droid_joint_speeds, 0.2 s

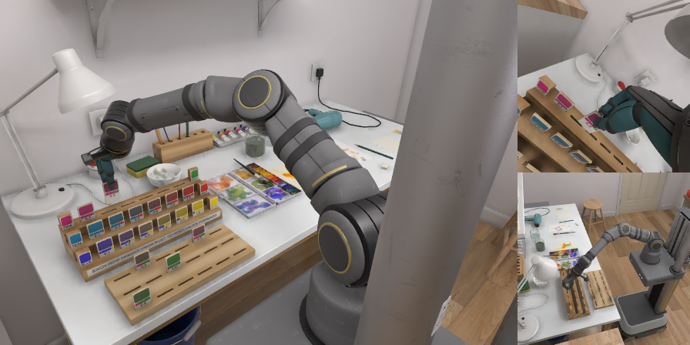R joints 15 61 48 66 -71 42 47, 672 114 164, -1 0 -100, 100 0 -1, 0, tips 13 34 105, 17 46 105, 4 46 105. Torso joints 563. Base. Camera -129 366 634, 64 -59 -49, -67 -75 2

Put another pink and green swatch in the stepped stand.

[-0.15, 0.20, -0.07, -0.25, -0.01, -0.04, -0.04, 1.00, 0.000, 0.000, 0.000, 0.000, 0.000, 0.000, 0.000, 0.000, 0.000, 0.000, 0.000, 0.000, 0.00]
